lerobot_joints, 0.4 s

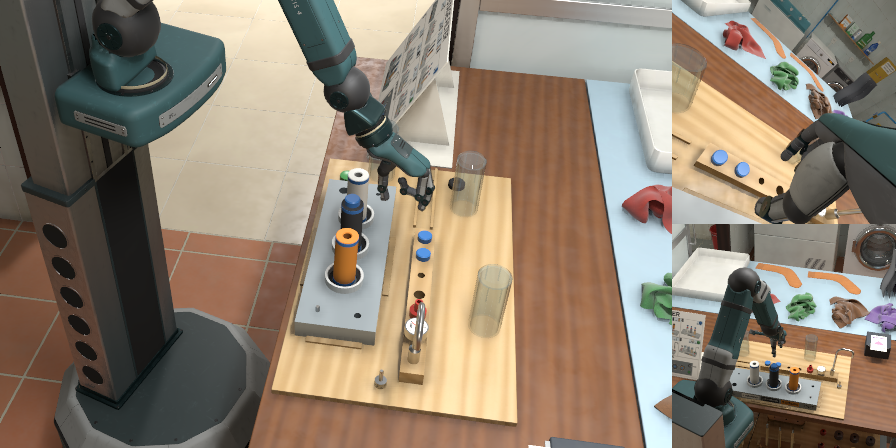R joints -5 32 121 -9 0, 576 56 177, -1 0 -100, 100 8 -1, 34, tips 15 13 124, 15 81 125, 6 43 73. Torso joints 776. Base. Camera 923 -1009 1096, -31 68 -66, 90 43 3
{"j1.pos": -4.5, "j2.pos": 32.4, "j3.pos": 120.5, "j4.pos": -9.2, "j5.pos": -0.3, "grip.pos": 36, "thumb_x.pos": 15.5, "thumb_y.pos": 12.7, "thumb_z.pos": 124.5, "index_x.pos": 15.0, "index_y.pos": 80.7, "index_z.pos": 125.3, "middle_x.pos": 6.4, "middle_y.pos": 43.2, "middle_z.pos": 72.7, "t1.pos": 775.7, "forward.pos": 0.0, "left.pos": 0.0, "turn_left.pos": 0.0}

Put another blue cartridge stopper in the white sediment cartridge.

{"j1.pos": -6.1, "j2.pos": 46.6, "j3.pos": 109.3, "j4.pos": -12.8, "j5.pos": -0.1, "grip.pos": 36, "thumb_x.pos": 15.5, "thumb_y.pos": 12.8, "thumb_z.pos": 124.5, "index_x.pos": 15.1, "index_y.pos": 81.3, "index_z.pos": 125.0, "middle_x.pos": 6.4, "middle_y.pos": 43.3, "middle_z.pos": 73.9, "t1.pos": 775.8, "forward.pos": -0.1, "left.pos": 0.0, "turn_left.pos": 0.0}
